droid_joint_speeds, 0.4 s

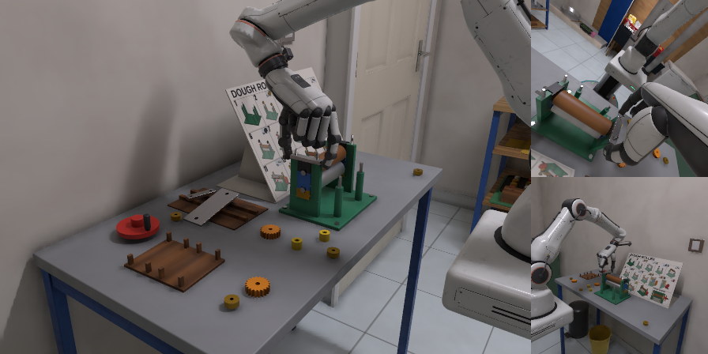R joints -5 32 81 -44 132 136, 538 35 150, 0 2 -100, -100 0 0, 52, tips 22 16 177, 21 115 178, 9 64 89, -14 61 80, -31 59 73. Torso joints 483. Base. Camera 51 881 496, 54 -76 -38, -81 -58 1

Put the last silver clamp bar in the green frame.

[0.00, -0.01, -0.01, -0.01, 0.02, -0.01, 0.57, -0.003, -0.004, 0.000, 0.000, 0.006, 0.000, 0.000, -0.003, 0.031, 0.001, -0.008, 0.027, 0.002, -0.009, 0.017, 0.000, 0.000, 0.000, 0.000]
